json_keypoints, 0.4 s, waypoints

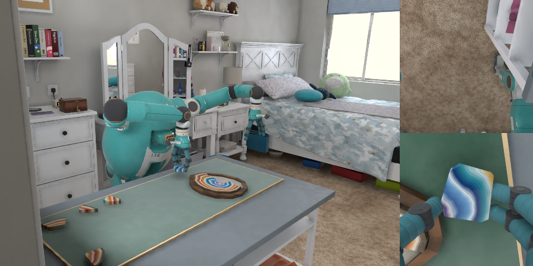R 413 -116 56, 0 -1 -100, -98 19 0, 42, tips 0 -31 145, 12 30 147, -12 28 147. L 427 406 110, 0 0 -100, 0 -100 0, 126, tips 0 75 145, 12 -74 147, -12 -74 147. Base. Camera 1456 -1085 575, -67 70 -25, 71 70 2
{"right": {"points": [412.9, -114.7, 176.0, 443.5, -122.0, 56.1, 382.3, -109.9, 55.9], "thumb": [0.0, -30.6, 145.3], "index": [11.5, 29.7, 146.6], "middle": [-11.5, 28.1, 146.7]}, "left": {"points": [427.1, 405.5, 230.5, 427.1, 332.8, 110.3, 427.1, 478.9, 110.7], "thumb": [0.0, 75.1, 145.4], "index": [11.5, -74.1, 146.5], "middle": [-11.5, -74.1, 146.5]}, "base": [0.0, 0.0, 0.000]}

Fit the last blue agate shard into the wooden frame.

{"right": {"points": [518.1, -67.1, 183.6, 532.2, -99.5, 66.5, 503.9, -61.3, 62.3], "thumb": [0.0, -19.6, 142.8], "index": [11.5, 21.4, 145.5], "middle": [-11.5, 20.6, 145.2]}, "left": {"points": [427.5, 405.9, 229.5, 427.5, 332.8, 109.5, 427.5, 478.9, 109.5]}, "base": [0.1, -0.3, 0.001]}
